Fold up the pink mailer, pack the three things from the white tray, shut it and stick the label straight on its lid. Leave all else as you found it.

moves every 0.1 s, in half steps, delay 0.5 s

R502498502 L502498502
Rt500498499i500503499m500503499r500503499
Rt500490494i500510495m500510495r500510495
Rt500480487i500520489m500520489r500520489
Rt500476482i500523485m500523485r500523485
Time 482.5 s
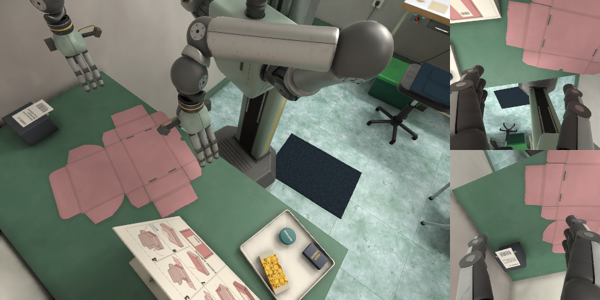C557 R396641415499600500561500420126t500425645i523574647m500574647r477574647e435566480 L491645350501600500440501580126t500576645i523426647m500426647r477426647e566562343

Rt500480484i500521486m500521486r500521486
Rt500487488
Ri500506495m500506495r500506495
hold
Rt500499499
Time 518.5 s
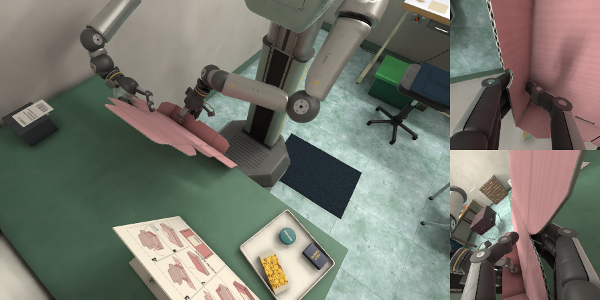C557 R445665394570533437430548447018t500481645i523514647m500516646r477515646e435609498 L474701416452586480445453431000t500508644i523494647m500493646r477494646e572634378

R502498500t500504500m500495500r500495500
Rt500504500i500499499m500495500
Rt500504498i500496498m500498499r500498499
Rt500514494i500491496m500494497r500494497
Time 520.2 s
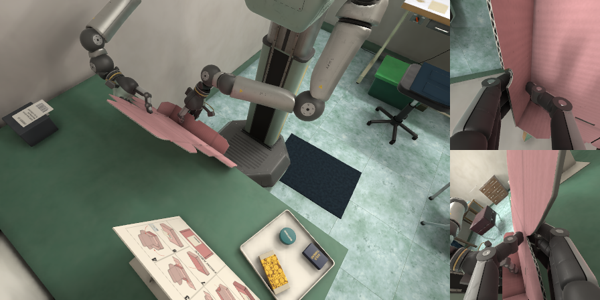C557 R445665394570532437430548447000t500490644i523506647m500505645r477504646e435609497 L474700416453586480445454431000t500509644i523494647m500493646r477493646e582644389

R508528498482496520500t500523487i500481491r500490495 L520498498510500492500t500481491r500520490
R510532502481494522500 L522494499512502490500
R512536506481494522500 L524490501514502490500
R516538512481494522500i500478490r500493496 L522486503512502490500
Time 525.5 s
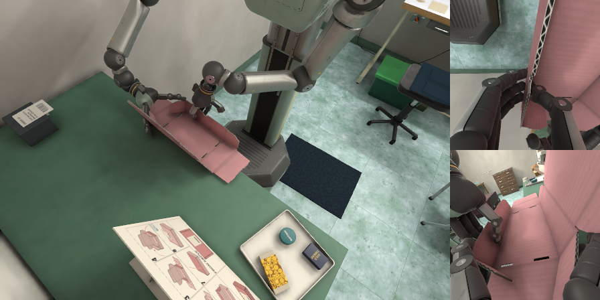C557 R460684407578524443438522424126t500409635i523593635m500600630r477592635e439615499 L487694418473596505438486423000t500510645i523496646m500495645r477494645e588653432

R510496508498494500500
R512498510498494500500i500499501m500499501
R510500508500496502500
R508498506m500500501
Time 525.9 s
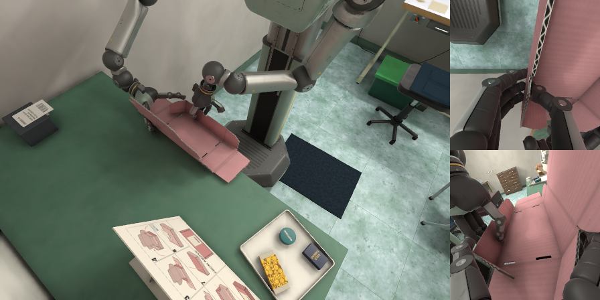C557 R460684409581524447442522421126t500409635i523589636m500591635r477590637e438614496 L487694418473596505438486423000t500510645i523496646m500495645r477494645e588653432

R506498504500498500500m500499501
Rm500498501
Rm500498501
R504500500498500502500i500499502m500498501
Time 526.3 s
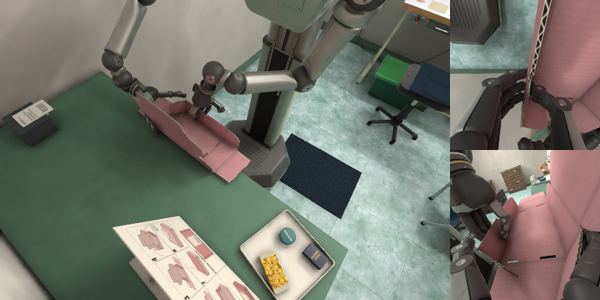C557 R462684411583524450446521419126t500409635i523589636m500591635r477590637e437613495 L487694418473596505438486422000t500510645i523496646m500495645r477494645e588653432

R508508502492498506500m500499501
R512518506484496510500i500498502
R510524508480494514500
R506524506480494516500m500500501 L502498500
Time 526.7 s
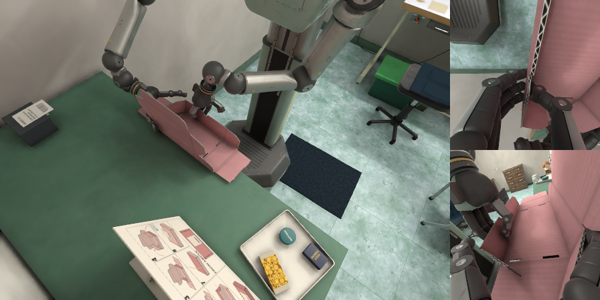C557 R462684411584524451447521418126t500409635i523590636m500590636r477590637e437612494 L487694418473596505438486422000t500510645i523496646m500495645r477494645e588653432

R504526502480500518500i500497502
R506524498482506516500e505510526
R510516494490512510500
R514506492496518504500i500496501
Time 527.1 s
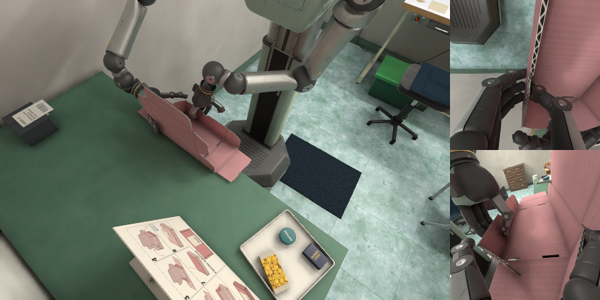C557 R463686412584524451447513416126t500409635i523591637m500589637r477590637e438613494 L487694418473596504439486422000t500510645i523496646m500495645r477495645e588653432

R514502492500518500500
R512500492500514500500
R506500494500510500500m500500499
Rt500501501
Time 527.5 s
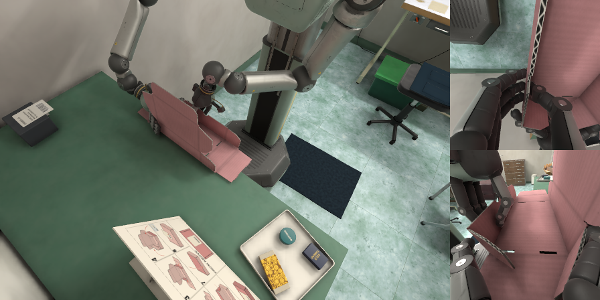C557 R463692412580527447446493416126t500409635i523590637m500589637r477590637e439615499 L487693418473596504439486422000t500510645i523496646m500495645r477495645e588653432

Ri500499501
Rt500500501i500501500m500499501r500498501
Rt500505503m500497502r500496502
R504498498t500505503i500499501
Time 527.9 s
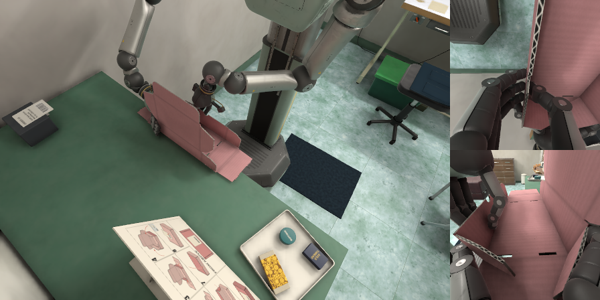C557 R465692410574528439438492422126t500408634i523588637m500589637r477590637e441617506 L488693418473596504439486422000t500510645i523496646m500495645r477495645e588653432

R500498496t500507504i500496502m500497502r500496502
R498496494t500505503i500495503
R496496492
Ri500497502r500499501
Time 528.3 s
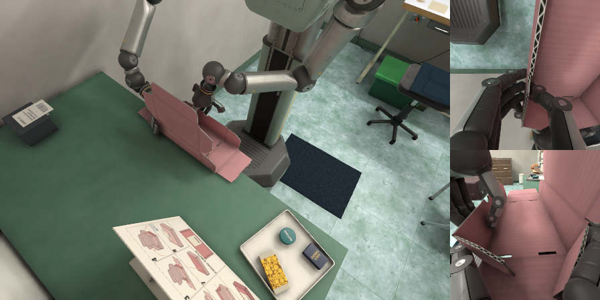C557 R465692410573528438437492423126t500406633i523589636m500589637r477589637e441618507 L488694418473596504439486422000t500510645i523496646m500495645r477495645e588653432

R498496496i500499501
R498496496m500501500
hold
Ri500498501
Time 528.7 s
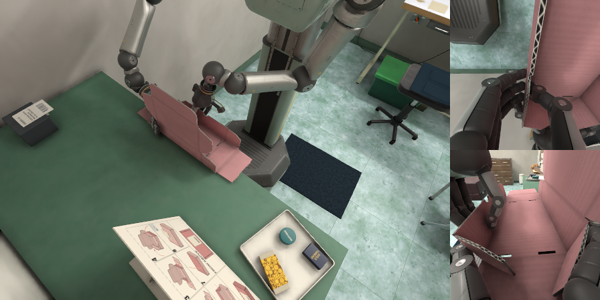C557 R464692409573528438437492423126t500409634i523588637m500586639r477585639e441618506 L487693418473596504439486422000t500510645i523496646m500495645r477495645e588653432

hold
Rm500499500 Lt500481491i500512494m500507497r500510495
Lt500492497i500501500m500492503r500499500
Lt500527506i500468505m500462507r500467508
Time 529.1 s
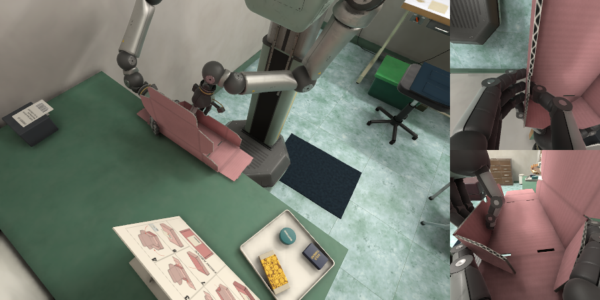C557 R463692409573527437437492423126t500409635i523588638m500586639r477584640e441618506 L487693418473596504439486422000t500510645i523495647m500495645r477496645e588653432

Rm500501500 Lt500569496i500428497m500422495r500426499
Rt500504503 Lt500584485i500416488m500415483r500410485
Lt500570479i500434481m500436478r500430478
Rm500499500 Lt500543478i500465483m500467482r500464481
Ri500497502m500498501r500499501 Lt500523484i500484489m500485490r500485489
Ri500496502m500498501 Li500489491m500494495r500493494
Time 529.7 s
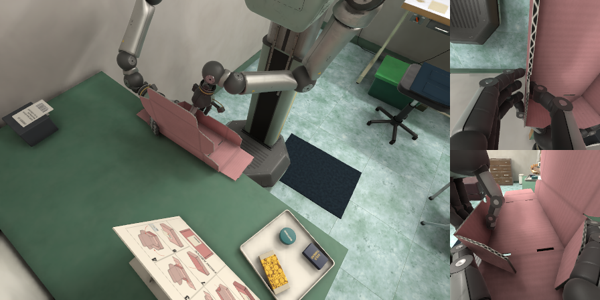C557 R463692409573527437437492423126t500410635i523587638m500586639r477584640e441618506 L487693418473596504439486422023t500518648i523483650m500477651r477483650e588653431

Li500493494
hold
Rt500503502i500496502 Lt500502498
L502494500498500502500t500498501i500502501m500502501r500502501
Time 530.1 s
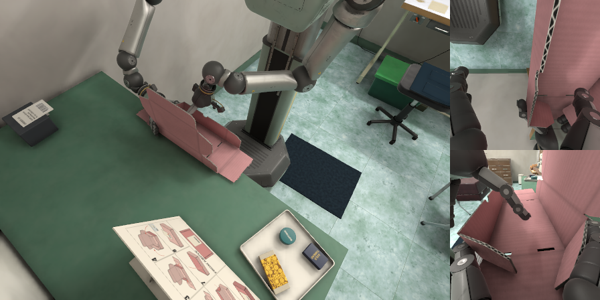C557 R463692408573527437436492423126t500411636i523588638m500586639r477584640e441618506 L487694418473596504439486422126t500595631i523405634m500400631r477402632e588653432

L506482498488496506500t500495505i500505503m500506504r500506504
Rr500499500 L510470496476490511500i500505503
R504498500i500496502 L514458494468484515500t500496504m500505503r500505503
L514452496464482519500t500498502m500502501r500502501
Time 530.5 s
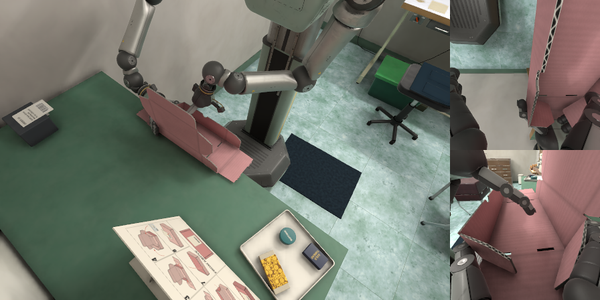C557 R463692408573527437436492423126t500411636i523586638m500585640r477583641e441618506 L487694418473596504439486422126t500602625i523400630m500398629r477398629e588653432

Ri500496503 L516452496464482521500t500492505i500505503m500505503r500505503
L528452479475468529500t500498501i500501500m500501500r500501500
L541446459495450540500
Rt500502501m500497501 L551454443519440546500i500498499
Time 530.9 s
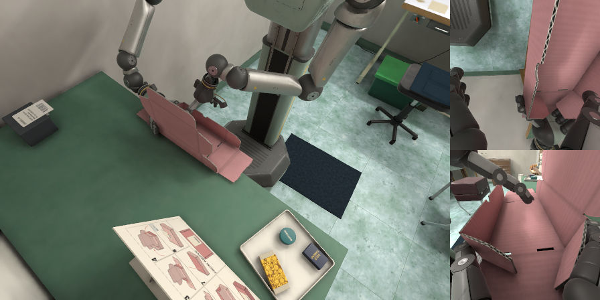C557 R463692409573527437436492423126t500412637i523586638m500585640r477583641e441618506 L488687417466593487446469422126t500598629i523405633m500404633r477404633e593653412

L554468435541440549500
L549480441549450545500t500501500
L539484449543458539500
L533486457539464533500
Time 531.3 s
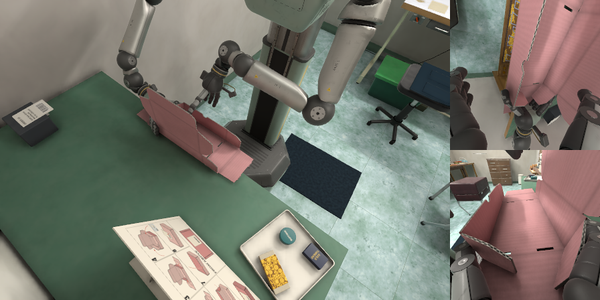C557 R463692408573527437436492423126t500412637i523586639m500585640r477582641e441618506 L494677412454580461476446419126t500594632i523407634m500407634r477407634e588637376

L535486451543460535500e528394431
L545490445555452537500e547400445
L549488441563448537500e600440478
L551492447569448530500e636472505
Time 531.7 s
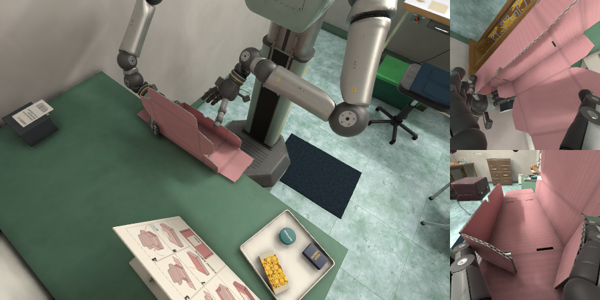C557 R463692408573527437436492423126t500412636i523586639m500583641r477582641e441618506 L503672400445575464521470407126t500596631i523406634m500407634r477407634e598625360

L549494453573454524500e632472517
L541498457574460518500e612466519
L535502461576464510500
L533504465580468506500
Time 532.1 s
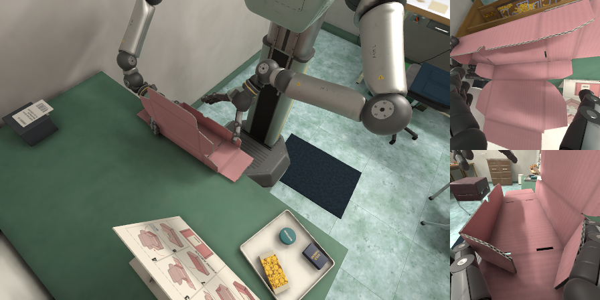C557 R463692408573527437436492423126t500412636i523585639m500582641r477582641e441618506 L510669389436571470553513417126t500596631i523406634m500407634r477407634e605603345

L533506467586472504500
L533506471588474504500
L529508473588474502500
L525512473590476500500
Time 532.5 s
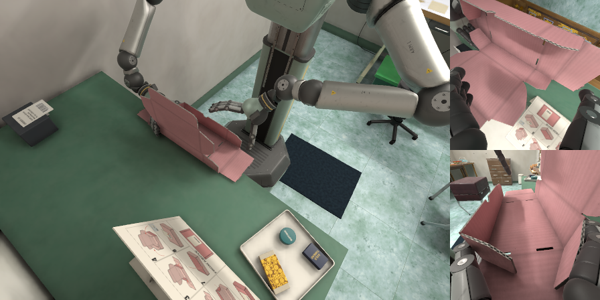C557 R464692408573527437436492423126t500412636i523585639m500582641r477582641e441618506 L521668378431572490570562466126t500596631i523406634m500407634r477407634e637593349

L517516472588476496500
L507526472588478488500
L492538480584482484500
L476554491576484484500e432560488
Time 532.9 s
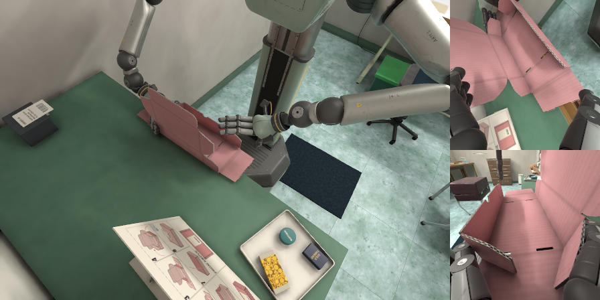C557 R463692408573527437436492423126t500412636i523585639m500582641r477582641e441618506 L527670373429568517570569519126t500596631i523406634m500407634r477407634e645587351

L470558501560486489500e434562494
L474546507538490493500
L484528508518494496500
L494510504504496500500
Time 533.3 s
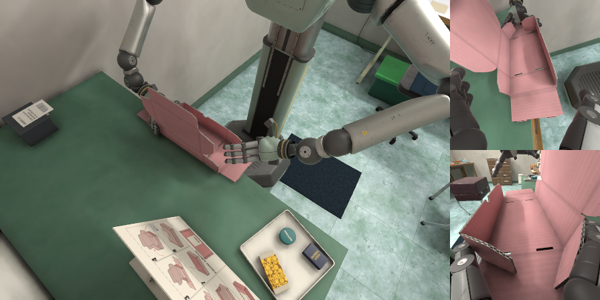C557 R463692408573528437436492423126t500412636i523585639m500582641r477582641e441618506 L530674367426552544565535568126t500596631i523406634m500407634r477407634e645590352

hold
hold
hold
L498500504t500496504i500503502m500504503r500504503
